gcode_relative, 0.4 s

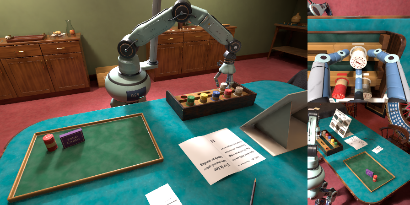R 345 480 70, -1 0 -100, 65 76 -1, 50, tips 0 -34 146, 28 17 146, -28 16 146. Base. Camera 1025 -402 558, -76 41 -51, 48 88 -2

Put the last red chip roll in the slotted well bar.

G91 G1 X0.0 Y0.0 Z21.4 A0.0 B0.0 C0.0 S54.4
M100 (thumb) 0.0 1.2 0.0
M100 (index) 0.5 -1.0 0.0
